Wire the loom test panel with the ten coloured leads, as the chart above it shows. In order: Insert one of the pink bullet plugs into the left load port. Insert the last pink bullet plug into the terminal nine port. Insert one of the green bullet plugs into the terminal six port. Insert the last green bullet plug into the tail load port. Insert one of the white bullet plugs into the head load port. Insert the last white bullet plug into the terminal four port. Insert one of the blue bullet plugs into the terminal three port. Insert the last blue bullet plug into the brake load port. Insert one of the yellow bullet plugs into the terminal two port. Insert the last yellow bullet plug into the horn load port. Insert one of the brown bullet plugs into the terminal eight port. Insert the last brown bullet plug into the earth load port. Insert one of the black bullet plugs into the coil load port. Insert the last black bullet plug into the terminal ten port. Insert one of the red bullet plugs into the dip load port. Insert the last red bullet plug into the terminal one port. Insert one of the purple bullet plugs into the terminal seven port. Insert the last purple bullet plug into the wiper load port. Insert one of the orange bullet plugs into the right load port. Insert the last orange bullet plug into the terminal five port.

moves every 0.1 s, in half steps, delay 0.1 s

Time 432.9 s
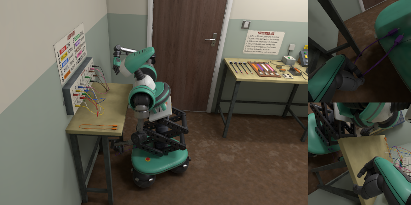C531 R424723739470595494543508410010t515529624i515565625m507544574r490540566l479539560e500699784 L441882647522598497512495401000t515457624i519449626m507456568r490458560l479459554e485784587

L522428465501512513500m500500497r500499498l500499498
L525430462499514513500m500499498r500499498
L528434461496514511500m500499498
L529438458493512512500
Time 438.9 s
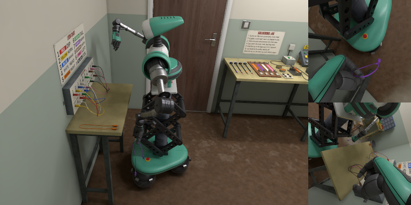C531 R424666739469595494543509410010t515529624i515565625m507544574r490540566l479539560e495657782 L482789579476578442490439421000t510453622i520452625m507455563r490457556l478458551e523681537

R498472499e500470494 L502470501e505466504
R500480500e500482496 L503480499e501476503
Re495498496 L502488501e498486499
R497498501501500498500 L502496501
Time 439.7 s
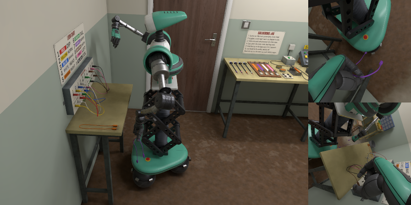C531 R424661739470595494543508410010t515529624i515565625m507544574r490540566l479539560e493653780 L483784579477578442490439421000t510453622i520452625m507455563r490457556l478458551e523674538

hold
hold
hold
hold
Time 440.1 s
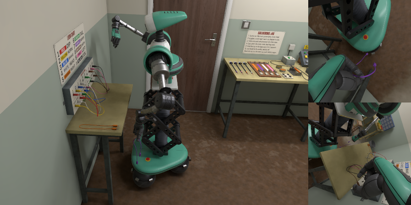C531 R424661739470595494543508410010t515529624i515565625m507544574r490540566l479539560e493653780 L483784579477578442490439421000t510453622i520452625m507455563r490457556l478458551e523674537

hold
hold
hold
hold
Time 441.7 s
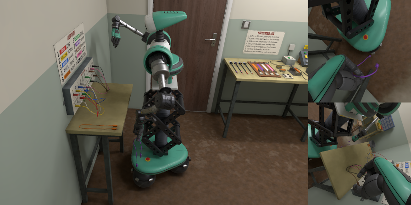C531 R424661739470595494543508410010t515529624i515565625m507544574r490540566l479539560e493653780 L483783579477578442490439421000t510453622i520452625m507455563r490457556l478458551e523673537

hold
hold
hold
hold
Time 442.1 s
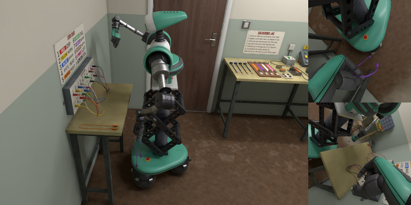C531 R424661739470595494543508410010t515529624i515565625m507544574r490540566l479539560e493653780 L483783579477578442490439421000t510453622i520452625m507455563r490457556l478458551e523673537

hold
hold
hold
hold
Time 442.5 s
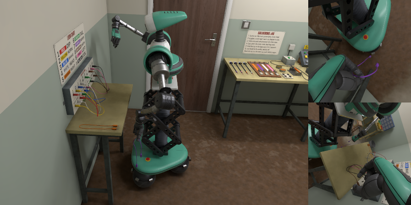C531 R424661739470595494543508410010t515529624i515565625m507544574r490540566l479539560e493653780 L483783579477578442490439421000t510453622i520452625m507455563r490457556l478458551e523673537

L501496492500502496500
L504492484500502494500
L507490477499502491500
L510488469498504489500
L513482460498506484500
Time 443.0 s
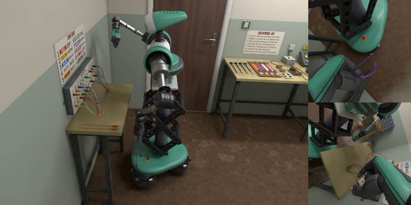C531 R424661739470595494543508410010t515529624i515565625m507544574r490540566l479539560e493653780 L484782576479579442486439422000t510453622i520452625m507455563r490457556l478458551e521671536

L515476454497506480500
L515470448496506477500
L516464440497508475500
L514454435498508471500
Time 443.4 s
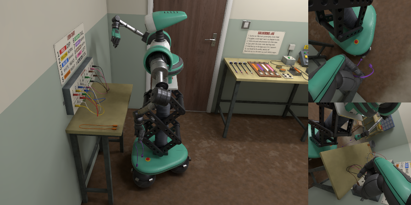C531 R424661739470595494543508410010t515529624i515565625m507544574r490540566l479539560e493653780 L487778567487580442474441424000t510453622i520452625m507455563r490457556l478458551e516662532

L513446432498508467500
L510438433498506465500
L508430434498506465500
L499424442498506465500
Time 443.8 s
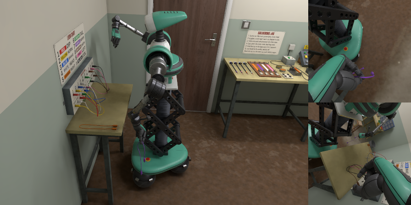C531 R424661739470595494543508410010t515529624i515565625m507544574r490540566l479539560e493653780 L491766552502581441457448427000t510453622i520452625m507455563r490457556l478458551e508647529

L492420448498504467500
L484416453499504470500
L473414458499504474500
L462414464500502478500
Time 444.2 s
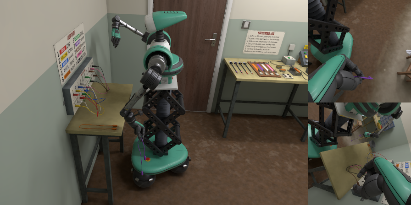C531 R424661739470595494543508410010t515529624i515565625m507544574r490540566l479539560e493653780 L490749541518578440442459429000t510453622i520452625m507455563r490457556l478458551e502633529

L455414468498500484500
L447414471497498490500
L439414475495496496500
L434416477495494502500
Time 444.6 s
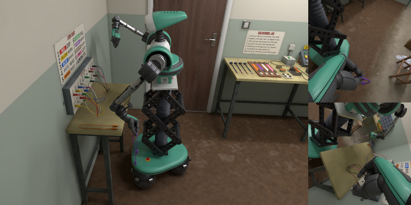C531 R424661739470595494543508410010t515529624i515565625m507544574r490540566l479539560e493653780 L480731533526575440437466430000t510453622i520452624m507455563r490457556l478458551e500624531

L429418477493494508500e496468509
L428420477492492514500e500464511
L427420479491490518500e503468510
L428420481491488522500e507470509
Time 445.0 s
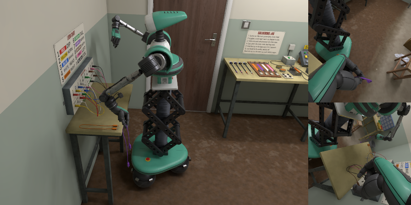C531 R424661739470595494543508410010t515529624i515565625m507544574r490540566l479539560e493653780 L465713528525574438443460429000t510453622i520452624m507455563r490457556l478458551e500617533

R501500498500502500500 L432418481493488525500e511468511
R501506487501508496500 L436414482492486527500
R504510474501514492500 L440408484493484529500
R503516458502522488500 L445406488496484528500
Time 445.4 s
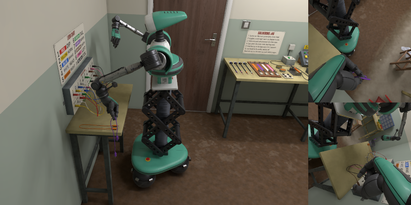C531 R424661738471596496541508409010t515529624i515565625m507544574r490540566l479539560e493653780 L450695524517575436458446427000t510453622i520452624m507455563r490457556l478458551e502610535

R505520448504530484500 L450404490498484529500e519472512
R504522444503532482500 L459404495498484529500
R504522444501532481500 L465400502500484528500
R505522446499532480500 L472400511505484527500
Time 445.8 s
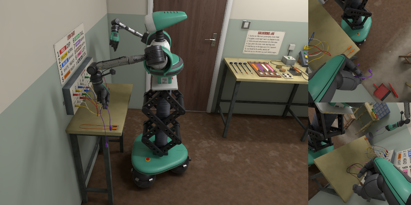C531 R425666728481598503523508403010t515529624i515565625m507544574r490540566l479539560e491654779 L439675522509576436480438424000t510453622i520452624m507455563r490457556l478458551e507604537

R505522446498532482500 L481402516506486528500e532480510
R504524446498532482500 L491404524506490528500e539480511
R505524446496530481500 L498406533509494527500e541486509
R505524446496530481500 L506412545512498526500e545494506
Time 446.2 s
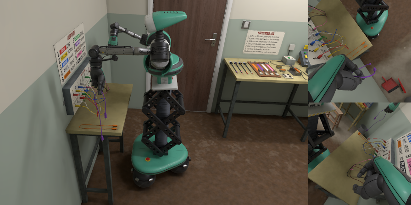C531 R427671717497600506500506400010t515529624i515565625m507544574r490540566l479539560e488657777 L434654526499579439501439421000t510453622i520452624m507455563r490457556l478458551e514601539

R505524446496532481500 L514420553512500526500e547498505
R503522448494532483500 L520428561512506524500e548504503
R505524448492532482500 L522440571513510522500e544510502
R505524448491532484500 L521452579514514520500e537514499
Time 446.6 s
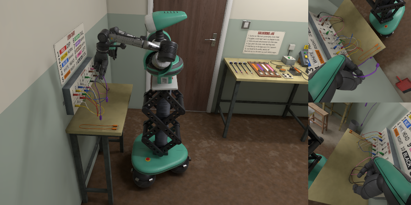C531 R428676705511599503478505403010t515529624i515565625m507544574r490540566l479539560e485660775 L435636537482582446511447416000t510453622i520452624m507455563r490457556l478458551e524600541

R505524448491532484500 L521460585514518518500e531518497
R505524448489532483500 L519470591515522516500e522522493
R507524449489532485500 L518480594515524516500e514524490
R506524451489532485500 L514490597516526515500e507526488
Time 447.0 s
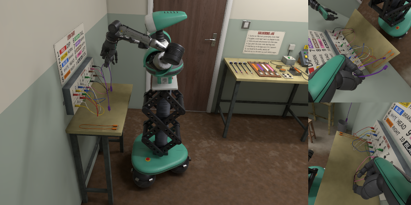C531 R430681693524597492456504410010t515529624i515565625m507544574r490540566l479539560e484664773 L439627556464583458507458410000t510453622i520452624m507455563r490457556l478458551e531604540

R507524449487530484500 L513496601517528513500e497526486
R507526449486530486500 L508504604518528513500e487528482
R506526451485532488500 L505508605521526512500e481528482
R506524451485532488500 L502514606524526511500e463542473
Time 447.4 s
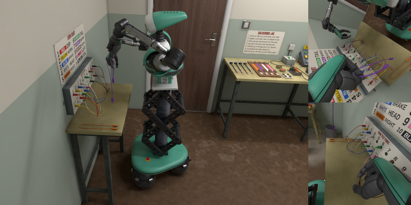C531 R431687682531592478437503423010t515529624i515565625m507544574r490540566l479539560e484668772 L441625578449582476493468405000t510453622i520452624m507455563r490457556l478458551e531609537

R508526450483532487500 L502516606526526510500e446552469
R508526450483532489500 L501514599526524510500
R510526450482532491500 L501514588525520507500
R512526451482530491500 L502512580524516505500e450538485
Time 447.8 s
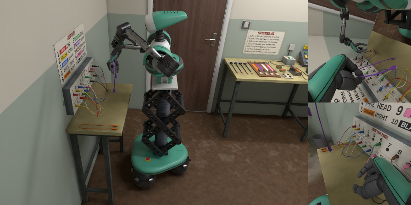C531 R433692670531586460420501440010t515529624i515565625m507544574r490540566l479539560e487672770 L442628601440580500478483404000t510453622i520452624m507455563r490457556l478458551e522617532

R510524450484530492500 L503510572522514504500e451538488
R507522458485526494500 L502508561518514503500e466520493
R507516466486522497500 L502508550516512502500e481506499
R507510477491516496500 L504506540515508501500
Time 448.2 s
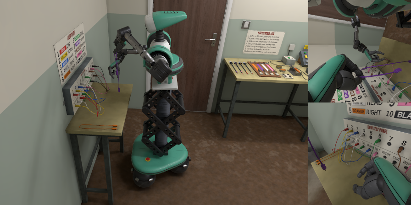C531 R435697659526579444409500459010t515529624i515565625m507544574r490540566l479539560e489679767 L443630617438577518468497405000t510453622i520453624m507455563r490457556l478458551e514623530

R506508483494510498500 L505504532510506502500
R502504490 L505502521506504500500
L501502513504504500500
R499500502500502500500 L500500506
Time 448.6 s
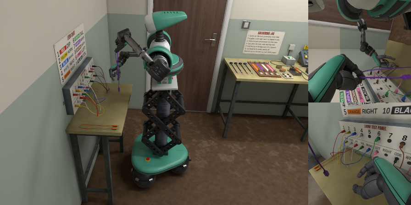C531 R436699655522575438406500466010t515529624i515565625m507544574r490540566l479539560e491683765 L444631624439575527464504407000t510453622i520453624m507455563r490457556l478458551e512622530

R499500502
R500500500500500500500
hold
hold
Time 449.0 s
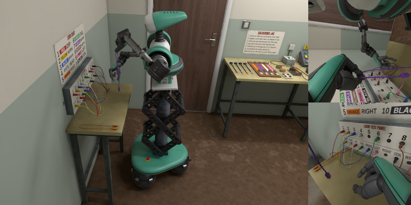C531 R435699655521575438406500467010t515529624i515565625m507544574r490540566l479539560e491683765 L444631625439574528463505407000t510453622i520453624m507455563r490457556l478458551e512622530

L500500500
hold
hold
hold
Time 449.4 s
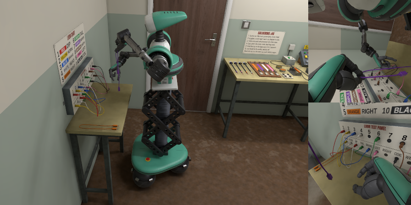C531 R435699655522575438406500467010t515529624i515565625m507544574r490540566l479539560e491683765 L444631625439574528463505407000t510453622i520453624m507455563r490457556l478458551e512622530

hold
hold
hold
hold
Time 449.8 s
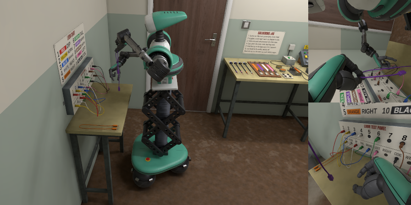C531 R435699655522575438406500467010t515529624i515565625m507544574r490540566l479539560e491683765 L444631625439574528463505407000t510453622i520453624m507455563r490457556l478458551e512622530

hold
hold
hold
hold
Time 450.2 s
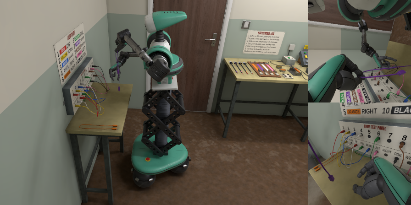C531 R435699655522575438406500467010t515529624i515565625m507544574r490540566l479539560e491683765 L444631625439574528463505407000t510453622i520453624m507455563r490457556l478458551e512622530

hold
hold
hold
hold
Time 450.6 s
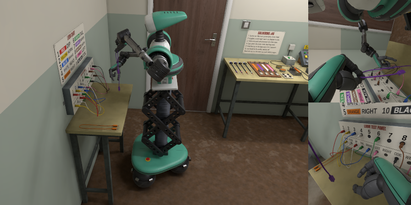C531 R435699655522575438406500467010t515529624i515565625m507544574r490540566l479539560e491683765 L444631625439574528463505407000t510453622i520453624m507455563r490457556l478458551e512622530

hold
hold
R504506484498494499500
R509514465497488501500
